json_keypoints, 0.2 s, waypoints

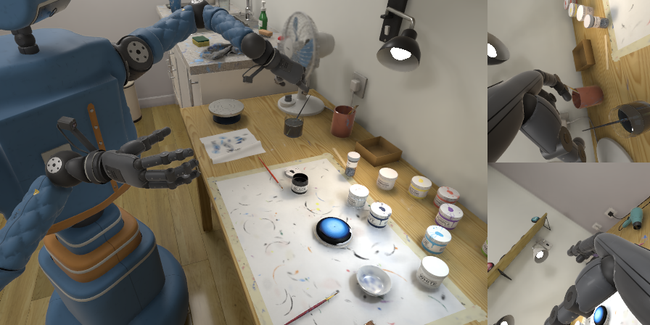R 489 39 1068, 37 92 14, 93 -38 3, 96, tips 17 -13 122, 29 106 123, 6 107 125, -18 107 121. L 427 624 969, -17 69 -70, -98 -16 8, 40, tips 17 -8 117, 27 -85 119, 6 -44 75, -13 -40 66. Camera 887 -281 1384, -48 65 -59, 81 59 -1
{"right": {"points": [444.9, -71.5, 1051.2, 435.7, 60.7, 1066.0, 543.0, 16.8, 1069.4], "thumb": [16.8, -12.7, 121.9], "index": [29.1, 105.9, 123.5], "middle": [5.6, 107.0, 124.6], "ring": [-18.0, 106.8, 121.1]}, "left": {"points": [447.4, 540.7, 1053.2, 397.6, 619.0, 971.3, 456.9, 628.8, 966.8], "thumb": [17.0, -7.8, 117.0], "index": [27.2, -85.2, 118.7], "middle": [5.6, -43.9, 74.6], "ring": [-13.1, -40.3, 66.3]}}

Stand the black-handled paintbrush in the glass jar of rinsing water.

{"right": {"points": [444.9, -71.3, 1051.2, 435.7, 60.8, 1066.0, 543.1, 17.0, 1069.5]}, "left": {"points": [446.4, 535.1, 1059.5, 396.2, 613.1, 977.6, 455.8, 623.0, 972.9], "thumb": [17.1, -7.8, 117.0], "index": [26.8, -85.7, 118.3], "middle": [5.6, -43.9, 74.7], "ring": [-13.3, -40.3, 65.6]}}
